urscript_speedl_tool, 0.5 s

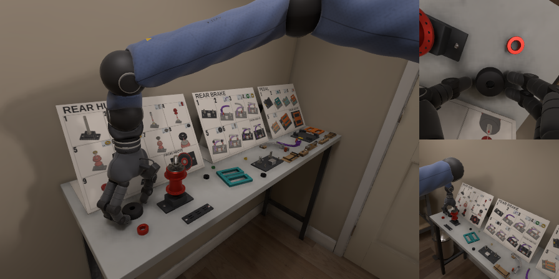R -182 404 467, 0 100 0, -43 0 -90, 59, tips 0 -41 167, 15 40 169, -15 40 169. Base. Camera 421, 2 38 93, 100 -7 0

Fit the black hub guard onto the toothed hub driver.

speedl(in_tool([0.000, -0.001, 0.014, 0.00, 0.00, 0.00]), a=5)
rq_move(174)
set_thumb([0.000, 0.011, -0.015])
set_index([0.000, -0.011, -0.016])
set_middle([0.000, -0.011, -0.016])
set_base([0.000, 0.000, 0.000])
